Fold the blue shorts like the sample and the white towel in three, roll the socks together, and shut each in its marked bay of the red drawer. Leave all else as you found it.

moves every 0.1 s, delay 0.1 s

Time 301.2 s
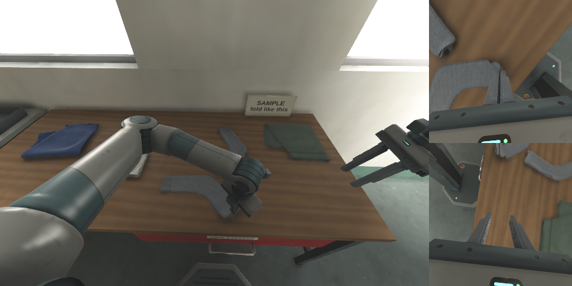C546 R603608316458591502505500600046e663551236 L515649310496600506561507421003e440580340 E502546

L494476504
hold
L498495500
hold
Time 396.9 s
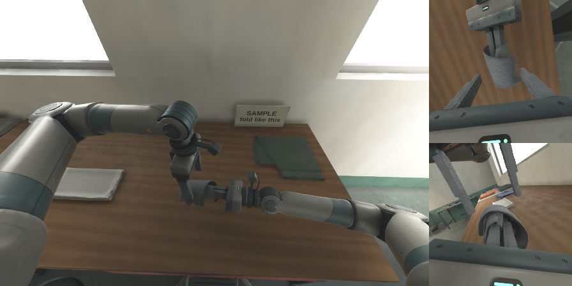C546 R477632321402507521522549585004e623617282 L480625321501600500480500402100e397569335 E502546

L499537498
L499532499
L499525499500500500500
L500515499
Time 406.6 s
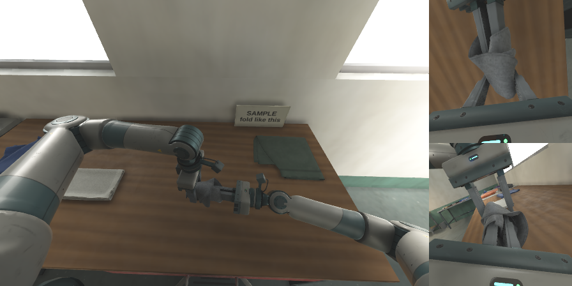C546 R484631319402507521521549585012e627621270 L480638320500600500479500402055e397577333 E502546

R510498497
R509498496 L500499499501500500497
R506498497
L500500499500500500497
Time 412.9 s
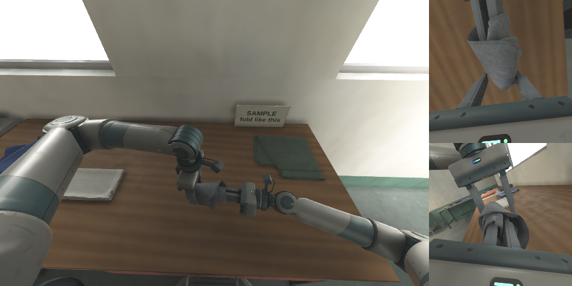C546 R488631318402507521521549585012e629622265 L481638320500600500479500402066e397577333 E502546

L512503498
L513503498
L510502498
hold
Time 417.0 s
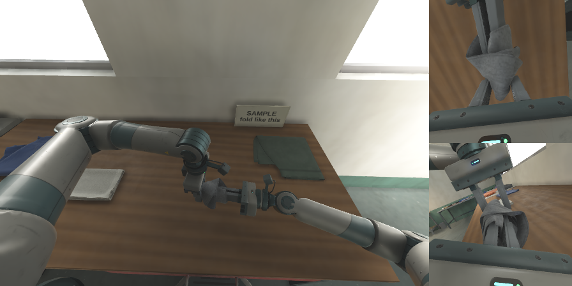C546 R489631318402507521522549585010e629622265 L484639319500600500479500402039e402578335 E502546

hold
L501499499500500499495
hold
L502499500500500499495
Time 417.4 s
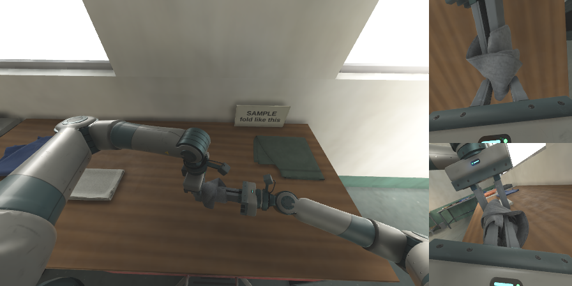C546 R489631318402507521522549585009e630622265 L484639319500600500479500402033e401578335 E502546

hold
L502499500500500500495
hold
hold
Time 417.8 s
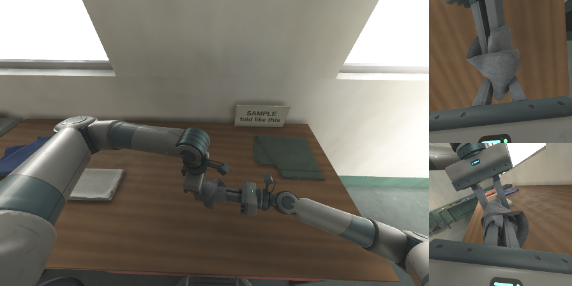C546 R489631319403507521522549584009e630622265 L484639319500600500479500402032e401578335 E502546

hold
L502499499500499500495
hold
hold
hold
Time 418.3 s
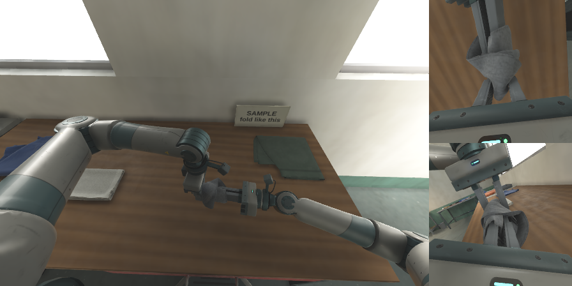C546 R489631319403507521522549584009e630622265 L484639319499600500480500402029e402578335 E502546

L502499499500500499495
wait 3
L502499500500500500495
hold
L502499499500500500504
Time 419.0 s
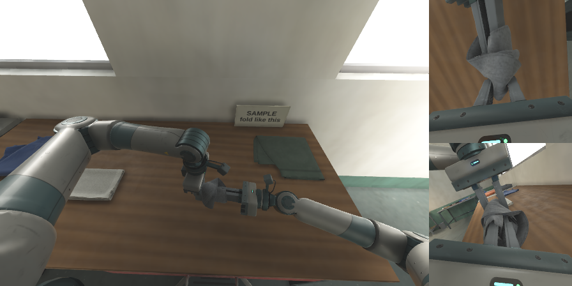C546 R489631319403507521522549584009e630622265 L484640319500600501479501402028e401578335 E502546

L502499499
L502499499500500500504
hold
hold
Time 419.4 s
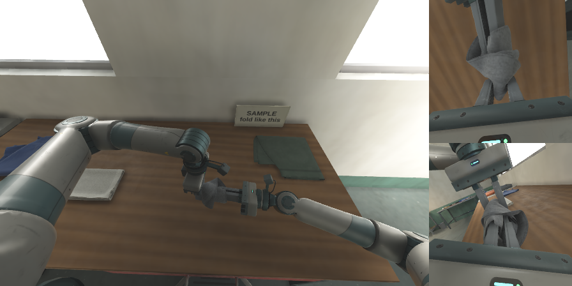C546 R489631319403507521522549584009e630621265 L484640319499600501479501402025e402578335 E502546

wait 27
R497499498
hold
R498499498 L502499499500499499504
R498499498
R499499497
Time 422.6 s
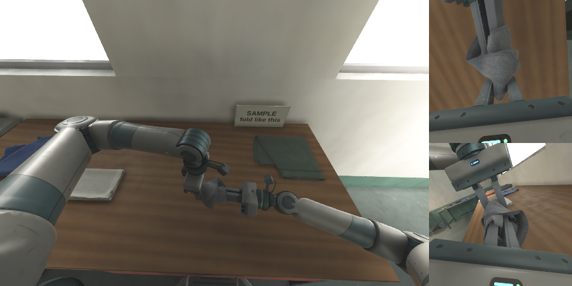C546 R489631318402507521522549584010e630622264 L484639319500600501480501402024e401578335 E502546

R499499497 L502499500500500500504
R500499497
R500498498 L502499500500500500504
R501498498
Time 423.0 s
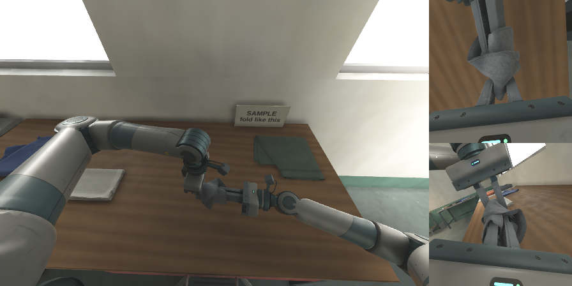C546 R490631318402507521522549584010e630622263 L484639319500600501479501402020e402578335 E502546

R501498497 L501499499500500500504
R502498497
R503498497 L500500499500500500504
R505498497
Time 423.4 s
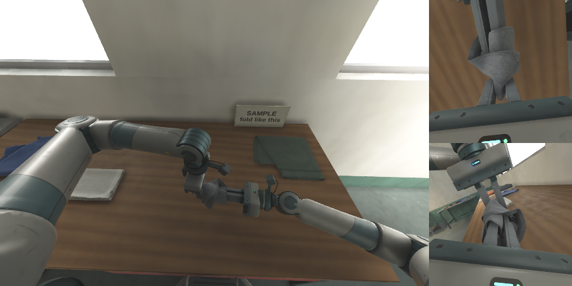C546 R491631318402507521522549584011e631622262 L485639319500600501479501402017e402578335 E502546

R507498497 L500500499500500500504
R508498497
R508498497 L499499499500500500504
R508499497
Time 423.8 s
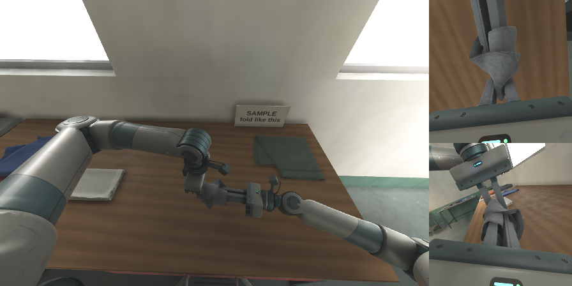C546 R493631317402507521522549585012e632621259 L485640319500600501479501402015e402578335 E502546

R508499497
hold
hold
hold
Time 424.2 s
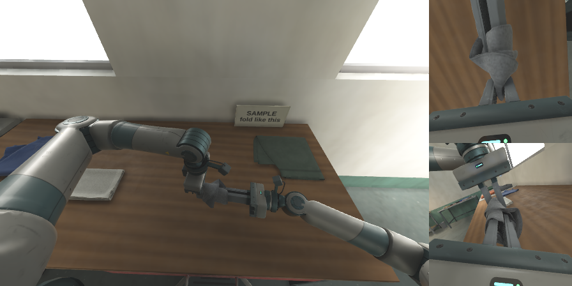C546 R496631317402507521521549585012e633621257 L485639319500600501479501402015e402578335 E502546

hold
hold
hold
R499499499
R498499499
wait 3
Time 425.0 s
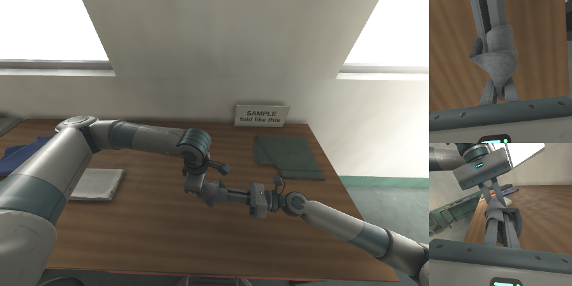C546 R496631317402507521521549585012e633621257 L485639319500600501479501402015e402578335 E502546

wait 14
R503499499
R506499498
R511499497
R514499496
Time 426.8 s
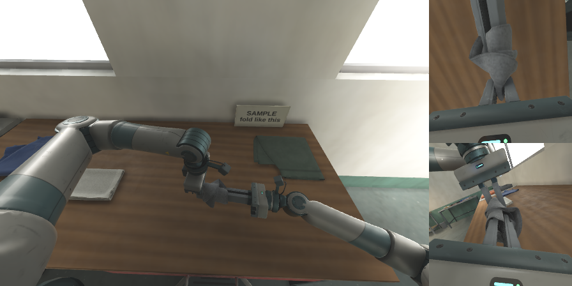C546 R498631316402507521521549585012e634621255 L485639319500600501479501402015e402578335 E502546

R517498495
R518498495
R518497496
R517498496
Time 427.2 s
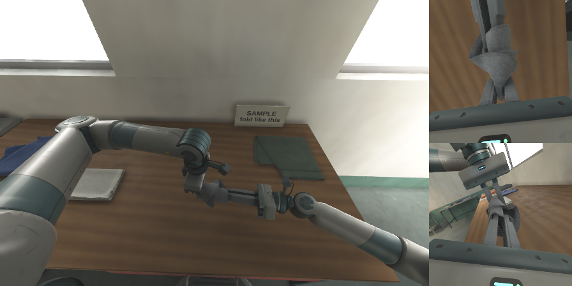C546 R504630315402507521521549585012e637619250 L484639319500600501479501402015e402578335 E502546

R517498496
R517497495
R518497495
R518496495
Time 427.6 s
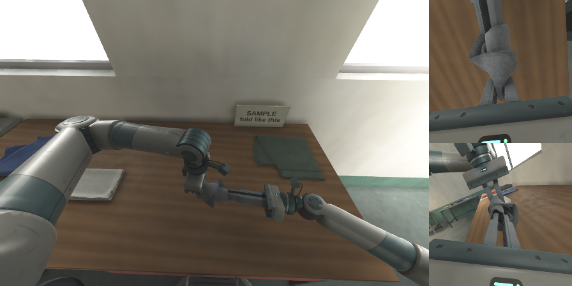C546 R509630314402507521521549585012e639617245 L484639319500600501479501402015e402578335 E502546

R518496495
R517496496
R517496496
R516495496
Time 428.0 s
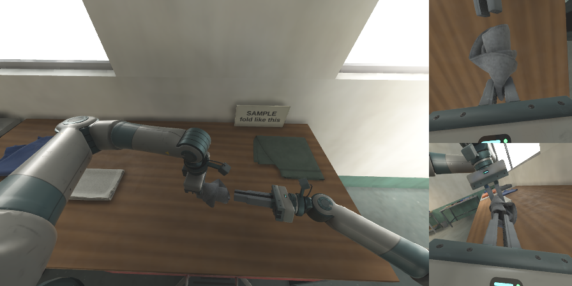C546 R516628312402507521521549585012e642614240 L484639319500600501479501402015e402578335 E502546

R514496497
R511496496
hold
hold
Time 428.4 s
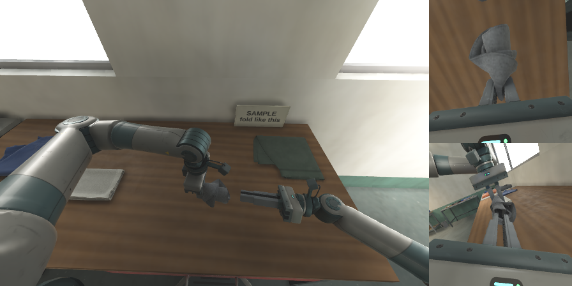C546 R520627312402507521521549585012e644612237 L484639319500600501479501402015e402578335 E502546

R500499499
hold
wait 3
B499500500
B494502500
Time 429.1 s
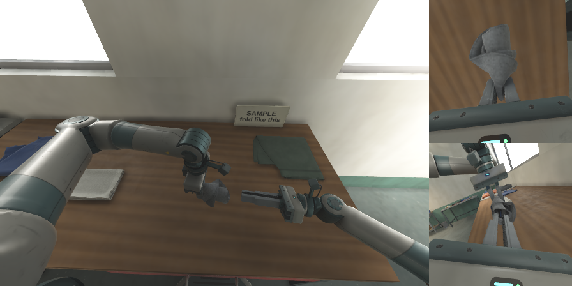C546 R520627312402507521521549585012e644612237 L484639319500600501479501402015e402578335 E502546

B487503500
B480505501
B473507501
B466509501
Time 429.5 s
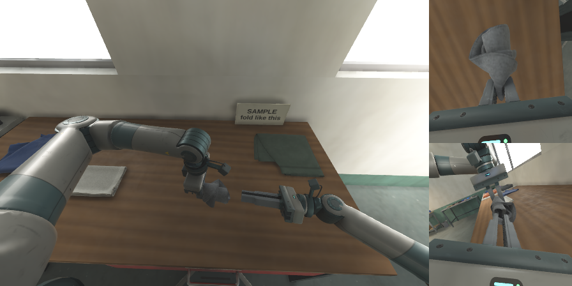C546 R520627311402507521521549585012e644612236 L484639319500600501479501402015e402578334 E502546

B460511500
B455512501
B450513501
B445514502
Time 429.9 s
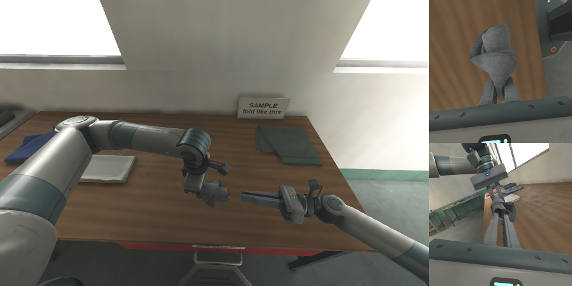C546 R520627311402507521521549585012e644612236 L484639319500600501479501402015e402578335 E502546

B440515501
B436517501
B433518501
B430518502
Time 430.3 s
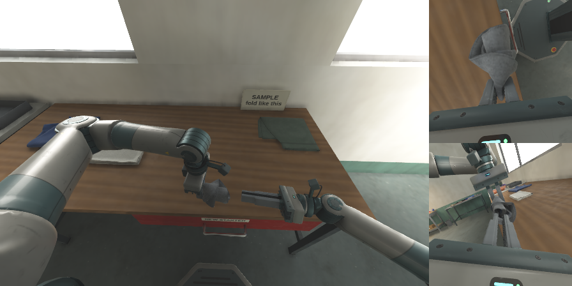C546 R520627311402507521521549585012e644612237 L484639319500600501479501402015e402578335 E502546

B429518502
B428519502
B427519501
B426519501
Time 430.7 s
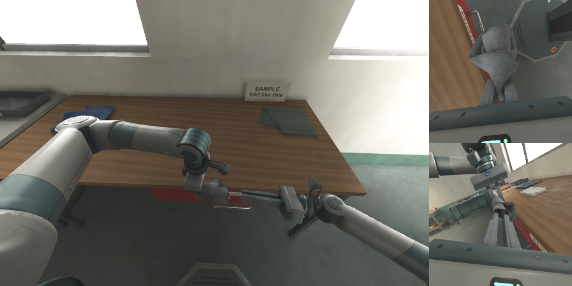C546 R520627312402507521521549585012e644612237 L484639319500600501479501402015e402578335 E502546

B427519502
B429518502
B432517502
B435517501
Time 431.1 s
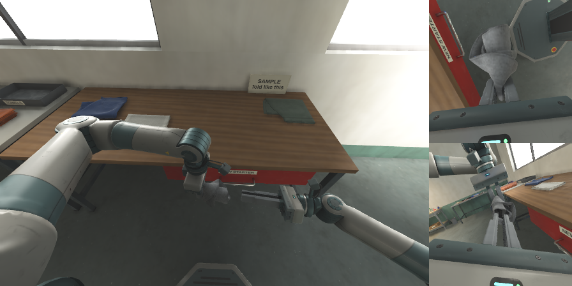C546 R520627312402507521521549585012e645612241 L485639320500600501479501402015e403578339 E502546

B438517501
B441515501
B446514502
B451513502
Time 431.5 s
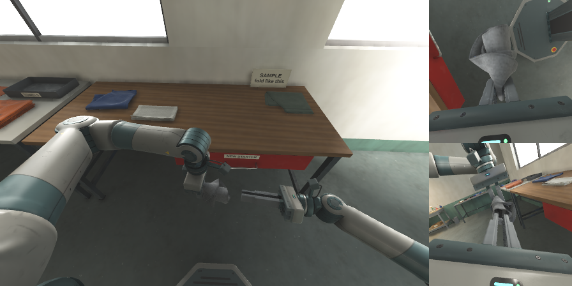C546 R520627312402507521521549585012e644612237 L485639320500600501479501402015e402578336 E502546

B457512501
B462509500
B469508500
B475506501
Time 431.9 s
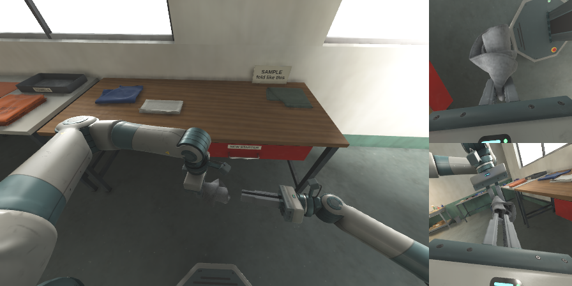C546 R520627312402507521521549585012e644612238 L485639320500600501479501402015e402578336 E502546

B482505501
B489503500
hold
hold
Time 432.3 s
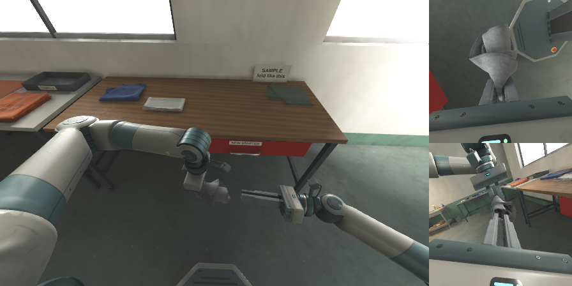C546 R520627312402507521521549585012e644612238 L485639320500600501479501402015e402578336 E502546

hold
hold
hold
hold
